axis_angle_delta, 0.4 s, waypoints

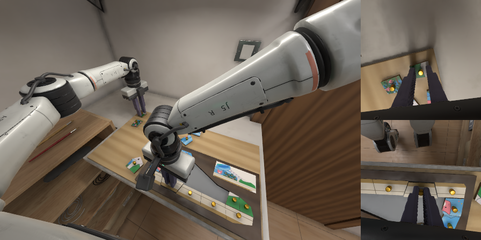R 301 91 44, 0 0 -100, 27 96 0, 11. L 626 368 36, 0 0 -100, 96 -29 0, 24. Base. Camera 151 20 462, 72 18 -67, 24 -97 0

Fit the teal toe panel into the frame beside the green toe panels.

right position: -0.3 0.0 -0.4; rotation: 0.22 -0.69 0.70 0.1; gripper: 2.4
left position: 0.0 0.0 0.0; gripper: 0.0
base: 0.0 0.0 0.0
